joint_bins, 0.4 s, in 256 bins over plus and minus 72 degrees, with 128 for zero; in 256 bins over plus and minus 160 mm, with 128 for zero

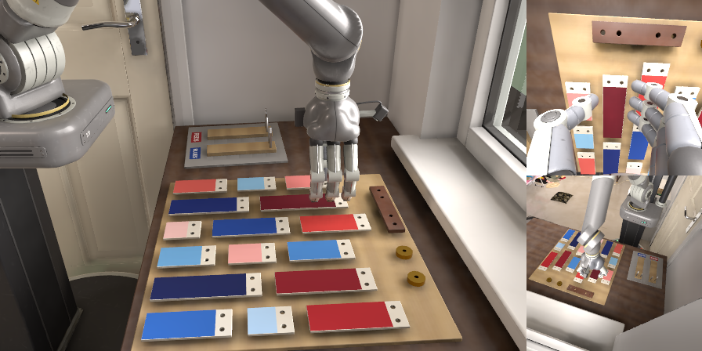R joints 24 39 24 97 -35 56 80, 631 -62 63, 0 0 -100, 8 -100 0, 53, tips 0 -39 176, 30 37 178, 0 37 178, -30 37 178. Torso joints 651. Camera 549 -877 548, -5 86 -50, 100 4 -2

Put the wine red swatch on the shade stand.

126 132 126 128 127 124 130 89 128 128 128 128 128 128 128 128 128 128 128 128 128
